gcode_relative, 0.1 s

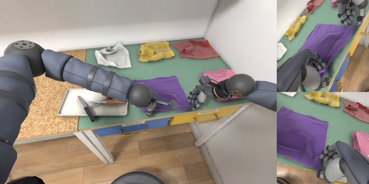R 478 -211 828, -24 27 -93, 97 6 -23, 30, tips 15 24 124, 21 69 125, 4 69 126, -12 70 122, -28 72 109. L 430 -22 825, -13 -2 -99, -96 26 12, 30, tips 15 -24 125, 21 -70 125, 4 -69 126, -12 -70 122, -28 -72 110. Base. Head 5 52. Camera 125 6 1344, 61 5 -79, 9 -100 0

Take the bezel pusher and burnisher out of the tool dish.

T1 G91 G1 X-3.1 Y-1.3 Z0.6 A-0.4 B-1.1 C-0.1 S30.4
T2 G91 G1 X-2.3 Y-0.8 Z0.4 A-0.2 B-0.3 C0.0 S30.5
